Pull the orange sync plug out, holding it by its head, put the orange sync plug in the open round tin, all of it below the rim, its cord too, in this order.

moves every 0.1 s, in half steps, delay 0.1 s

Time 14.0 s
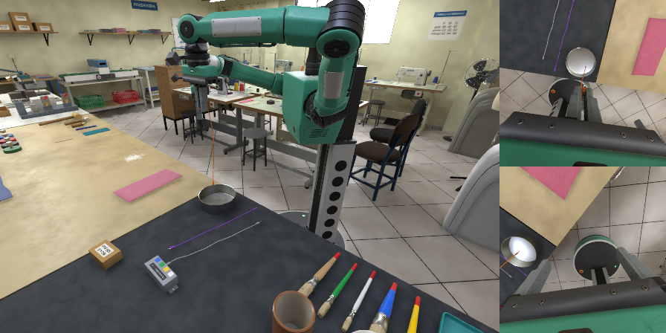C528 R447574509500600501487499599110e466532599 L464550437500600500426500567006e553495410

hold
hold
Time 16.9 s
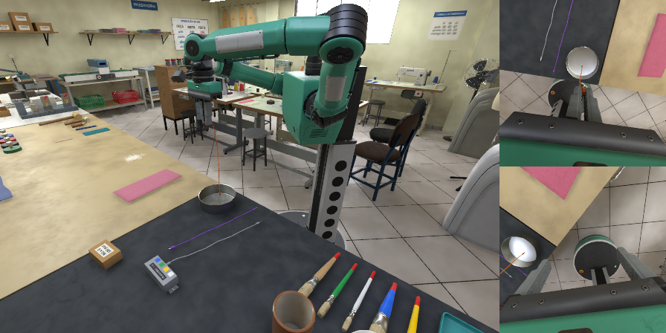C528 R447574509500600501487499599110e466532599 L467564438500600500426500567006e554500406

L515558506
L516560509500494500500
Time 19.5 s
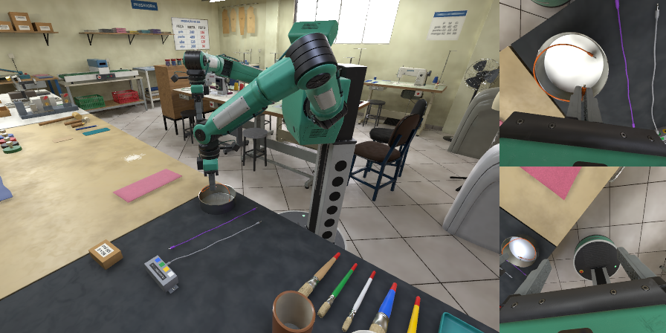C528 R447574508500600501487499599110e466531599 L468621434500600500530500405006e537511405

L525516503500430500500e501506496
L523516507500430500500e500508496
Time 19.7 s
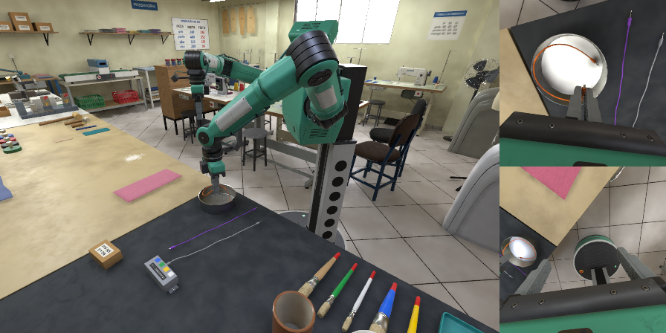C528 R447574509500600501487499599110e466532599 L470623434500600500554500416006e538511404

L525518508500430500500e494500504
L521518513500430500500e492508499
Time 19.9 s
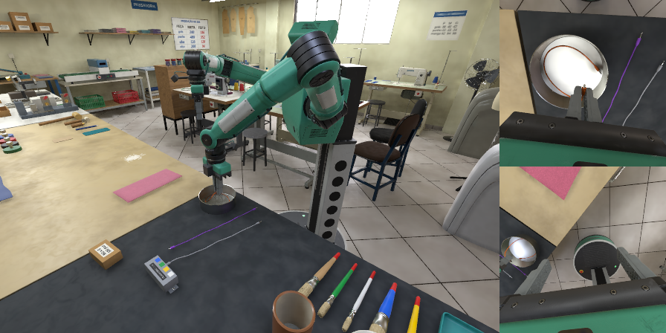C528 R447574509500600501487499599110e466532599 L473626434500600500574500433006e538510405

L517518516500428500500e489508500
L515522517500428500500e485512500
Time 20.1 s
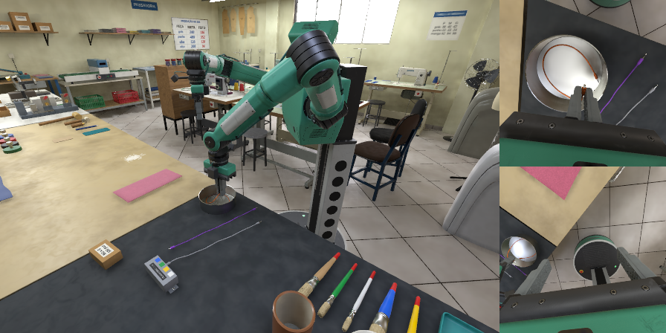C528 R447574509500600501487499599110e466532599 L475627435500600500586500449006e538511404

L514524519500430500500e483516500
L511526520500430500500e483522495
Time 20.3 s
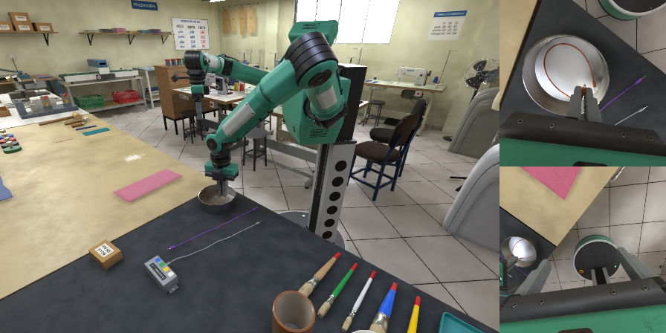C528 R447574509500600501487499599110e466532599 L476630437500600500597500474006e537512404

L507528520499430502500e480524496
L505528519499436502500e472516506
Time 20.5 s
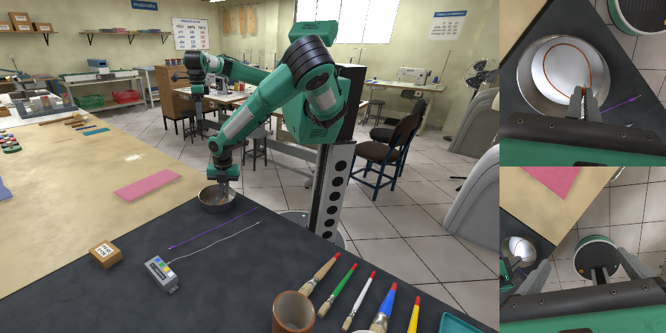C528 R447574509500600501487499599110e466532599 L477634439500600500600500506006e534515404

L503524519500444500500e467504517
L501516518500458500500e469500518
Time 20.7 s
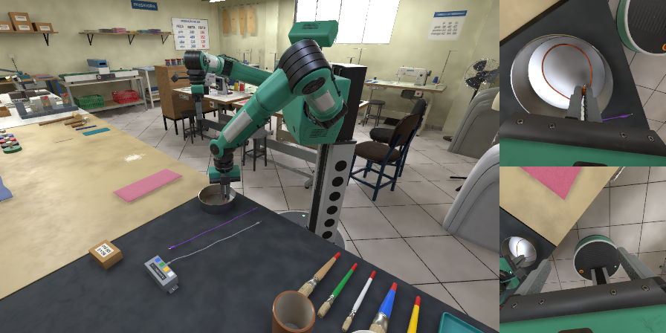C528 R447574509500600501487499599110e466532599 L477637441500600500596500529006e531515406

L501512513500470500500
L500504506500484500500
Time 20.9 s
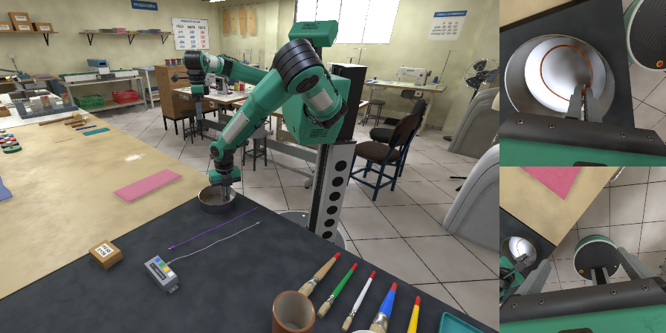C528 R447574509500600501487499599110e466531599 L477639443500600500591500542006e528515407

hold
hold
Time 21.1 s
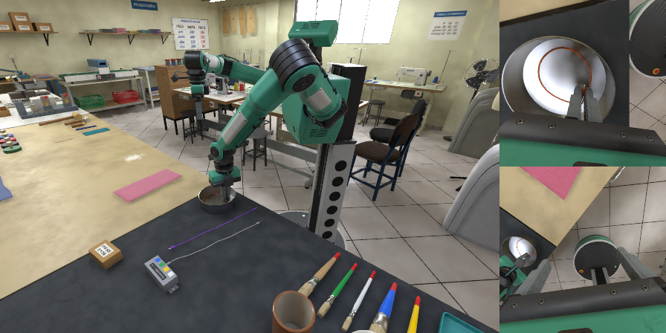C528 R447574509500600501487499599110e466532599 L477639443500600500589500546006e528515407

hold
hold
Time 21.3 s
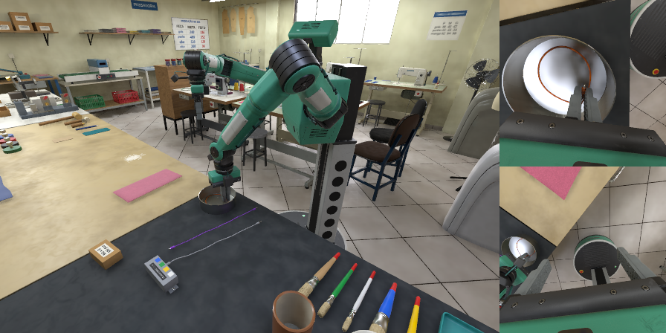C528 R447574509500600501487499599110e466532599 L477639443500600500589500546006e528515407

hold
hold
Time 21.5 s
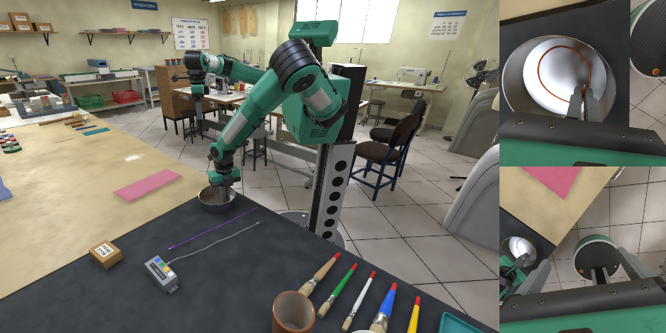C528 R447574509500600501487499599110e466532599 L477639443500600500589500546006e528515407

hold
hold
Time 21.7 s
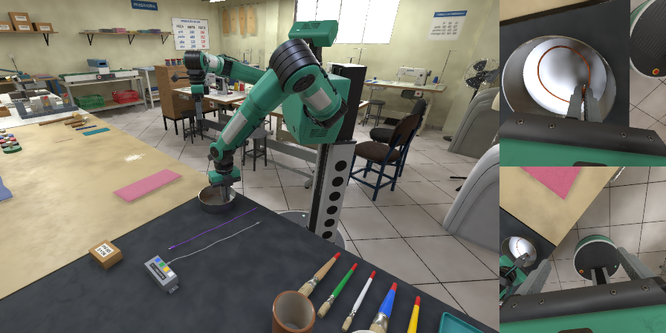C528 R447574509500600501487499599110e466532599 L477639443500600500589500546006e528515407

hold
hold
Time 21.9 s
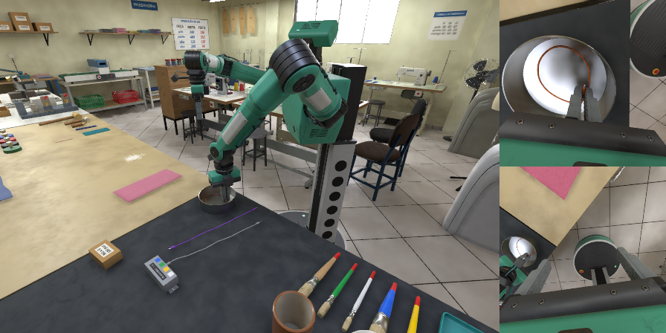C528 R447574509500600501487499599110e466532599 L477639443500600500589500546006e528515407

hold
hold
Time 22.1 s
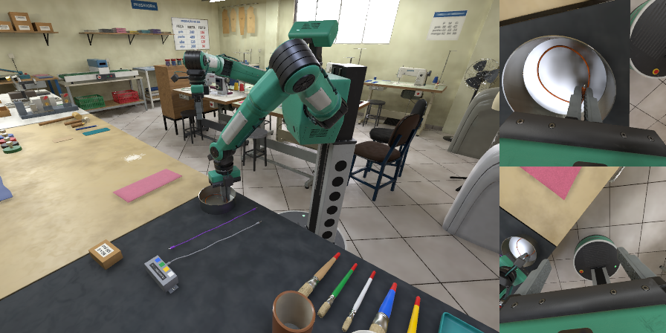C528 R447574509500600501487499599110e466532599 L477639443500600500589500546006e528515407

hold
L503498503500500500510
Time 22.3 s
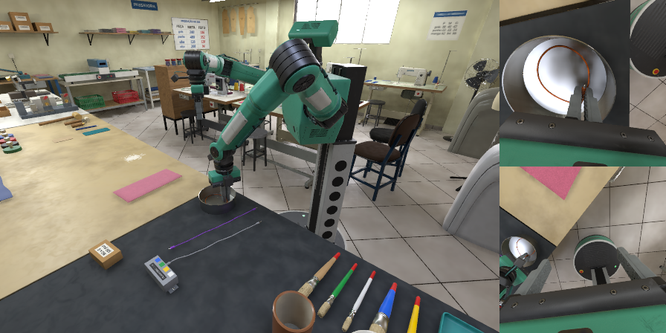C528 R447574509500600501487499599110e466532599 L477639443500600500589500546006e528515407

hold
hold
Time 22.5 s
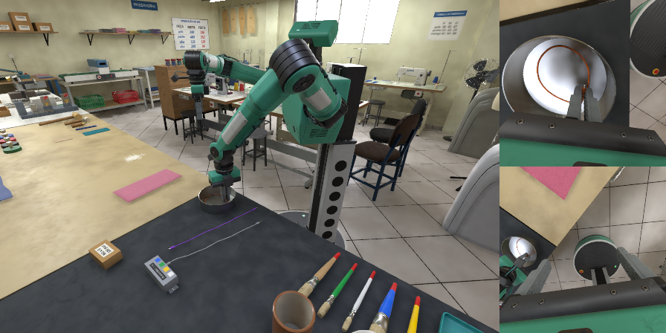C528 R447574509500600501487499599110e466532599 L477639443500600500589500546016e528515407

hold
hold
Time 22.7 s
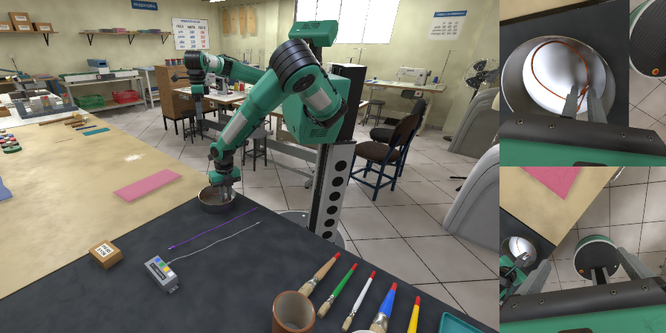C528 R447574509500600501487499599110e466532599 L477639443500600500589500546016e528515407

L502490501
L502480501
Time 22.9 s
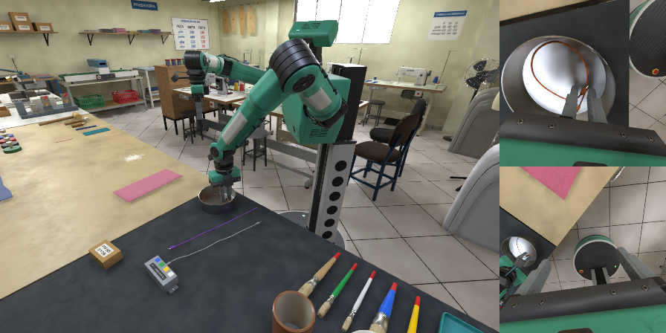C528 R447574509500600501487499599110e466532599 L477639443500600500589500546016e528515407

L501462503
L501444503
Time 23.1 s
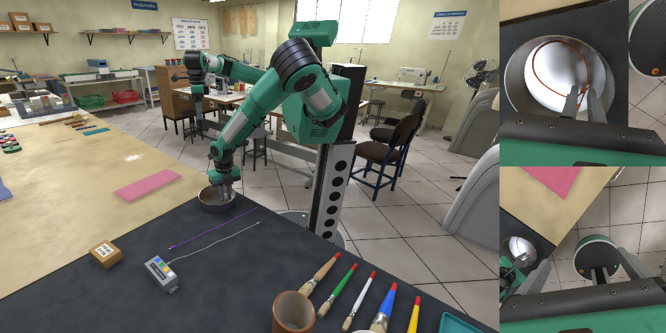C528 R447574509500600501487499599110e466532599 L477637443500600500589500546016e531513407

L497424501
L492408499
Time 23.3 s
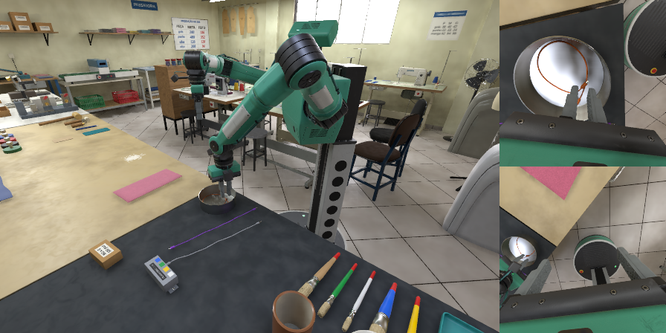C528 R447574509500600501487499599110e466532599 L477632443500600500589500546016e533511407

L489404500e542474497
L487412501e535480499
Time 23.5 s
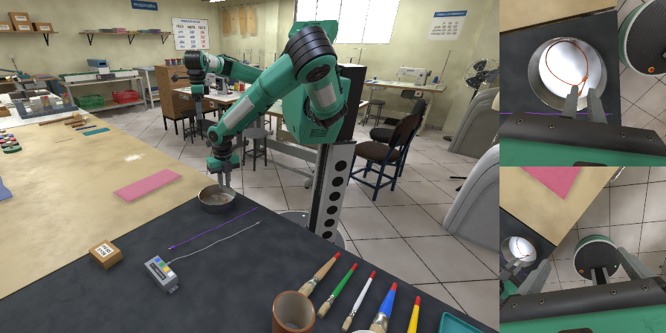C528 R447574509500600501487499599110e466532599 L476620443500600500589500546016e541506406

L489432500e521484502
L494454500e509490504
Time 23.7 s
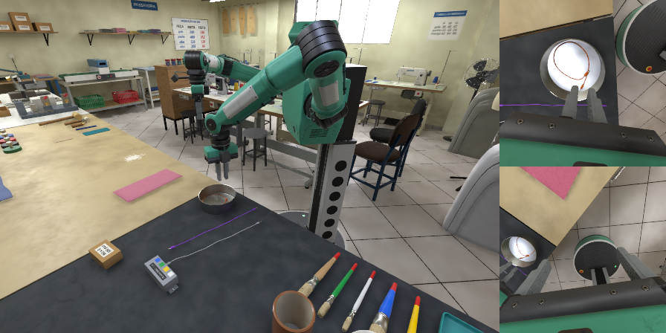C528 R447574509500600501487499599110e466532599 L475613443500600501589500546016e543505406

L497476501e501496503
Le495500502
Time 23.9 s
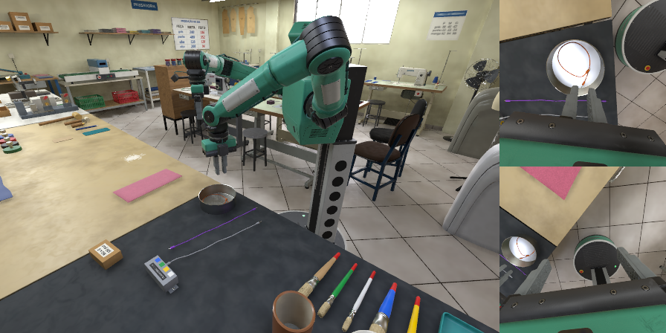C528 R447574509500600501487499599110e466532599 L474607442500600501589500546016e545504406

hold
hold
